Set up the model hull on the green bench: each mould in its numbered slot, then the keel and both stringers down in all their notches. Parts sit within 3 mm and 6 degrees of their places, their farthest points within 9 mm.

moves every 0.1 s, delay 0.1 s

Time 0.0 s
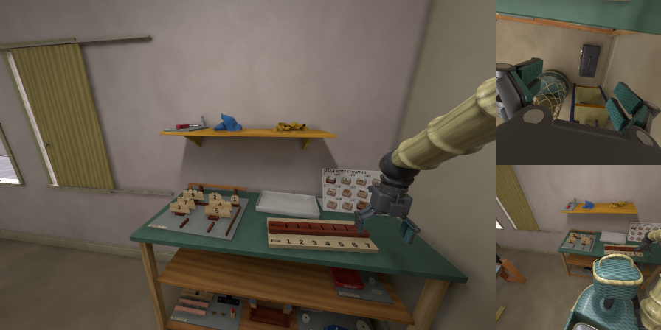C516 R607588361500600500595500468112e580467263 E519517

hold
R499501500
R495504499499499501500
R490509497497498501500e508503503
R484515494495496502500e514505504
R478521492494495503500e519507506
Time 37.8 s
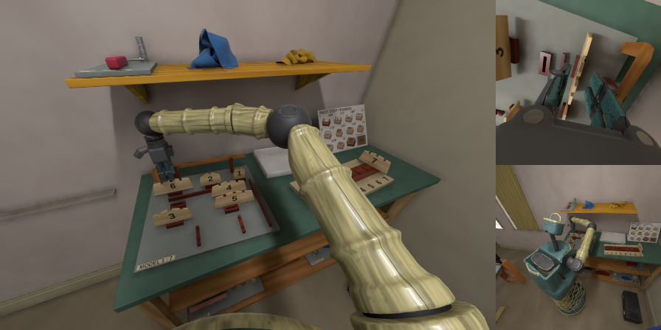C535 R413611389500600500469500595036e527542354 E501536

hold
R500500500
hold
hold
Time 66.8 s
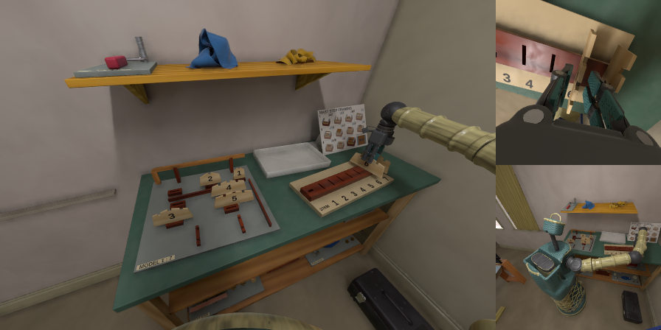C535 R656613428499600499589501545030e660556308 E501536

R497476498
R489471495500498500500
R478473492500495500500e501491497
R464479489500492500500e503494494
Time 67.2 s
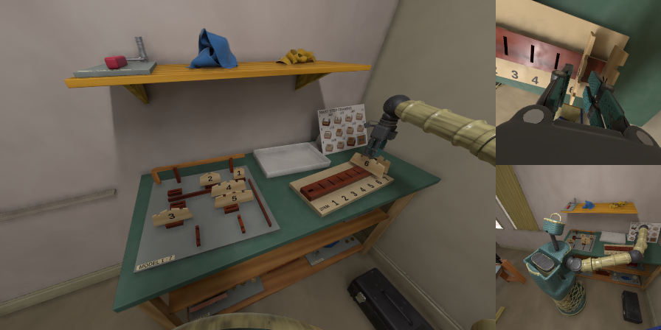C535 R654604427499600499589501546030e660552307 E501536

R453487485500489500500e504495493
R448493483500488500500e503495495
R447498482499488500506e502498496
R447500483499487500500e501499498
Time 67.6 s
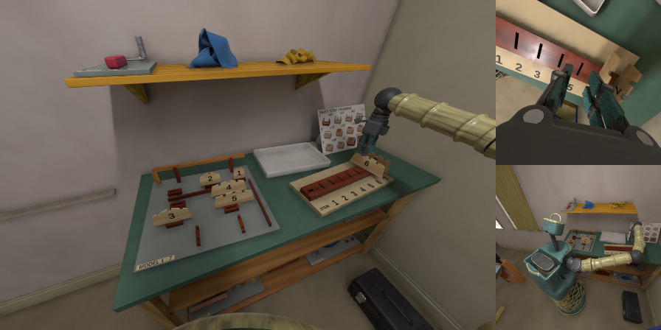C535 R636598421499600500581501558030e662550304 E501536

R447501483500487501500e500498500
R447501483500488501500e498497502
R447501483500488501500e496498505
R447501483499488500500e495498506
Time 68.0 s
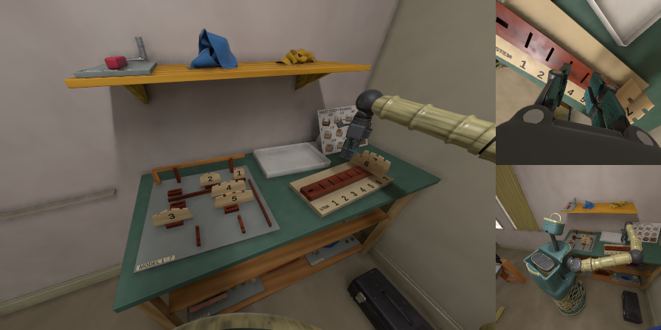C535 R613598414500600499569500572036e662549304 E501536

R447502483499488500500e493497509
R447502483499487501500e492497510
R447501483500487501500e490494511
R447501483500488501500e489494512
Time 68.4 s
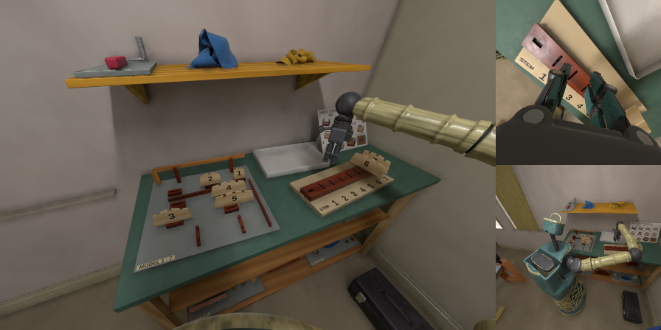C535 R591599406500600499554501584036e659548307 E501536

R446501483500488501500e487495515
R447501483499487500500e485496517
R448501483499487500500e483495518
R447502483500488501500e482495518
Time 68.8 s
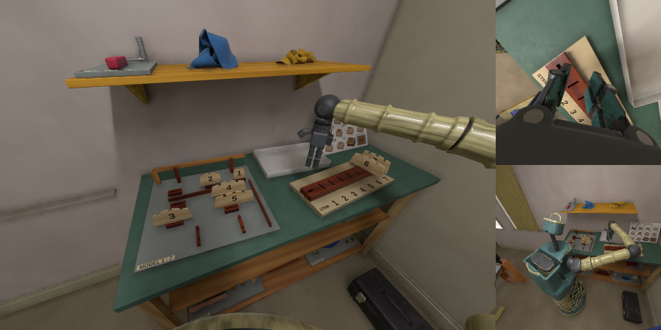C535 R568600399501600499538500593036e653545314 E501536

R447501483500488501500e481496519
R448501483500488500500e478493520
R449501484500488500500e476493521
R447501483500488501500e474495522
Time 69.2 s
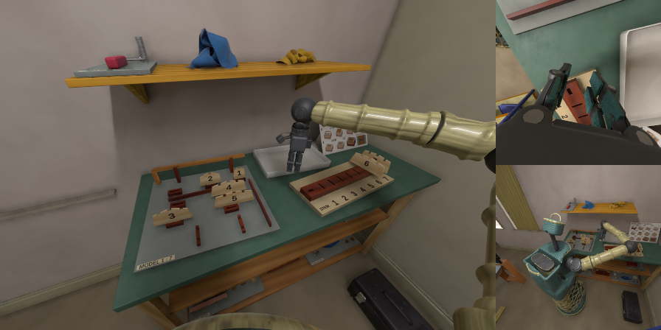C535 R546600391501600500520500598036e644542322 E501536

R447501483499488501500e472495522
R448502483499487501500e470495522
R449501484500488500500e468495522
R449501484500488500500e466496522
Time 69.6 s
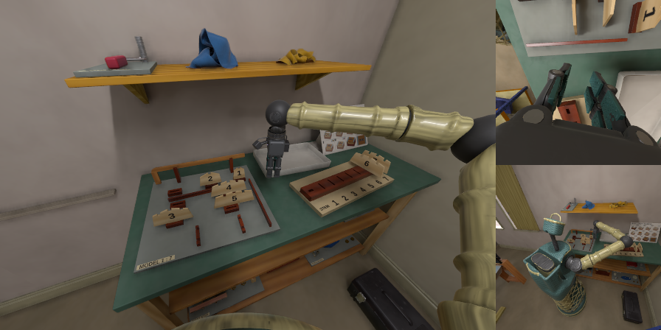C535 R523601384500600499501501600036e631539332 E501536

R448502483500488501500e464498522
R448505483500488501500e463498521
R451509484501488501500e463500520
R457515486500490500500e467504518
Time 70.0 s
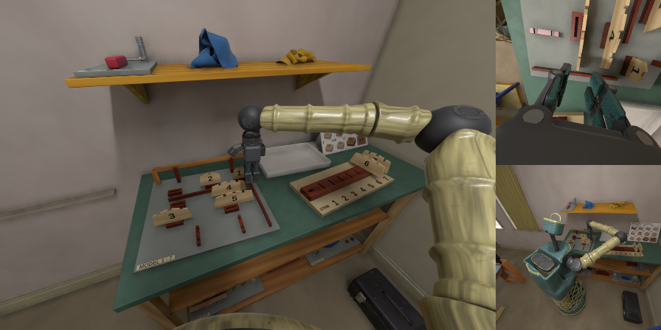C535 R498603375501600499481501598036e611538343 E501536

R467520489500492500500e474508515
R481521494e485511510
R492517497500498501500e495509505
R499509499
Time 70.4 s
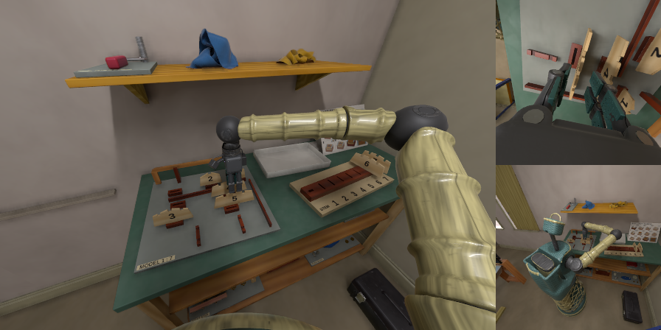C535 R486610371501600500472501596036e603540348 E501536

hold
R500500500
hold
hold
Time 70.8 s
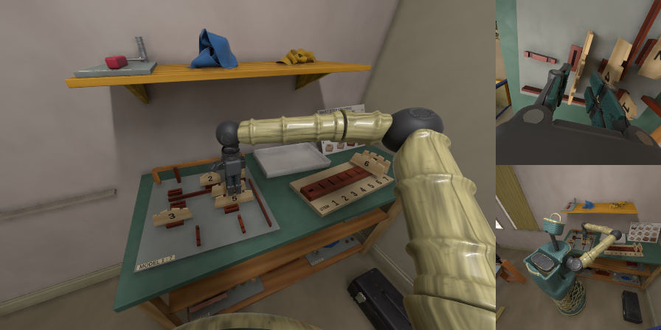C535 R486612371500600500471500596036e603542348 E501536

hold
R501500500
hold
hold
hold
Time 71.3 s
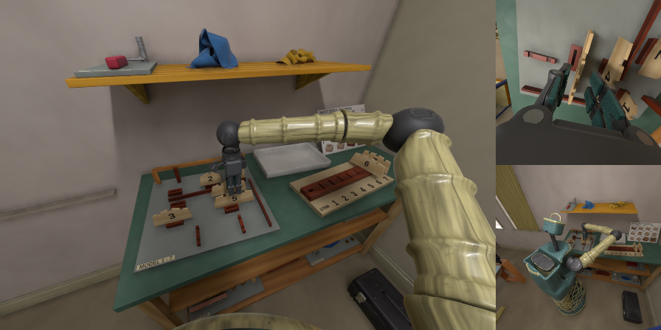C535 R486612371500600500471500596036e603542348 E501536

R500501499
R500502499
R499504499
R499505500
R499505500
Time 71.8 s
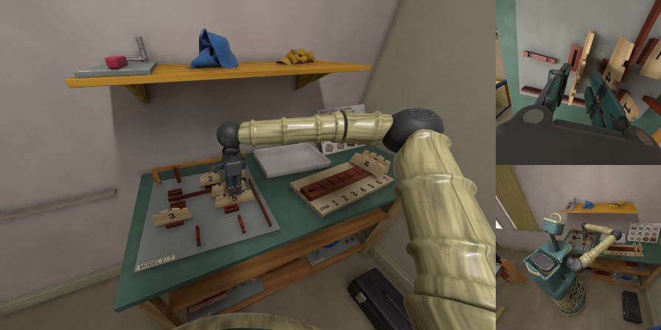C535 R486613371500600500471500596036e603542348 E501536

R500505500
R500505500
R500505500
R500506500
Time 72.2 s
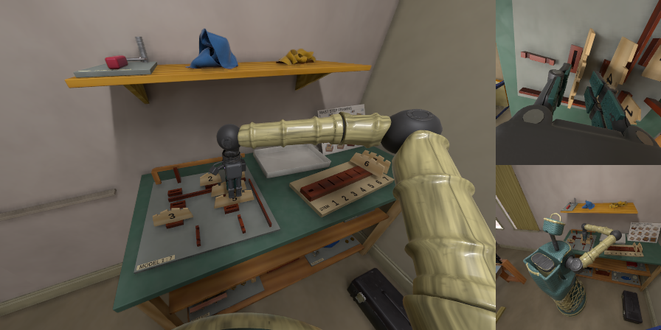C535 R486616371500600500471501596036e603543349 E501536

R500506500
R500505500
R499505500e502505501
R499506499e502505501
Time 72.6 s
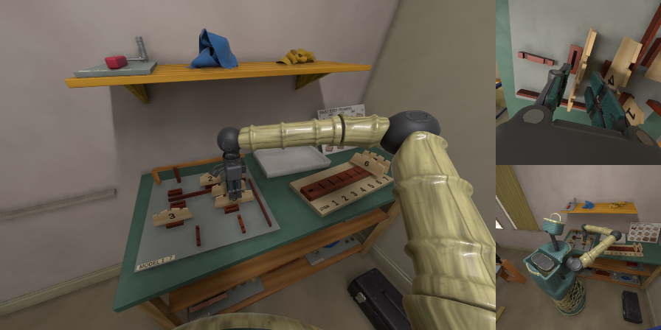C535 R486618371500600500471500596036e603544349 E501536

R500506499e500505501
R500505500
hold
hold
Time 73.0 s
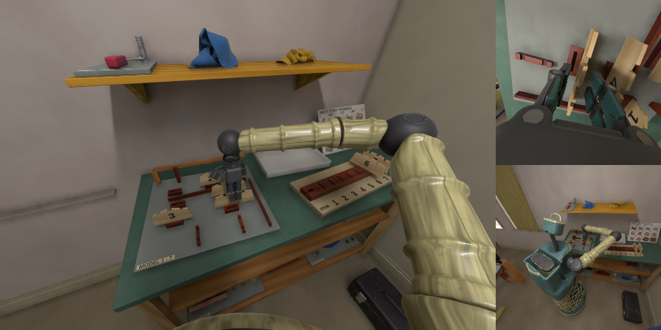C535 R486620371500600500471501596036e603546349 E501536

R500499500500500500464
hold
hold
hold
